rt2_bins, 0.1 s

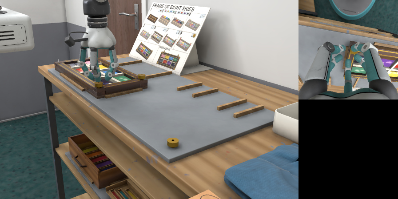R 381 19 92, -1 0 -100, 70 72 -1, 34, tips 0 -25 147, 24 -7 147, 15 20 147, -15 20 146, -24 -7 147. Base. Camera -13 -855 369, 51 78 -36, 83 -55 0

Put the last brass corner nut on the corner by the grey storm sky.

0 128 107 128 128 128 121 200 128 128 128 128 128 128 128 128 128 128 128 128 128 128 128 128 128 128
